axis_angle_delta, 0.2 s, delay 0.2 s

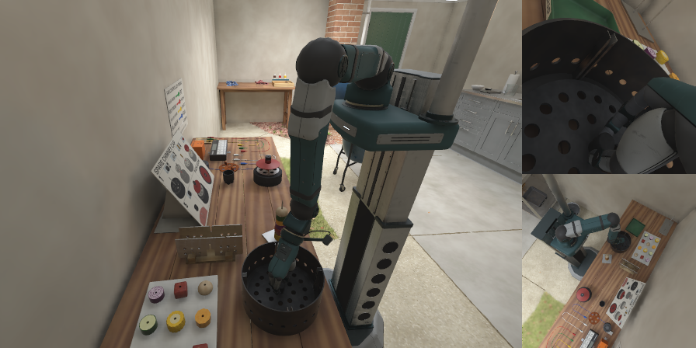R 365 330 885, 0 0 -100, 70 71 0, 6, tips 16 32 124, 16 61 125, 7 45 63. Base. Camera 468 757 1488, -8 -87 -48, -100 9 2

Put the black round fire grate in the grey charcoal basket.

position: -0.1 -0.1 -0.2; gripper: 0.0; thumb: 0.3 1.7 -0.5; index: 0.3 -1.7 -0.6; middle: 0.0 0.0 0.0
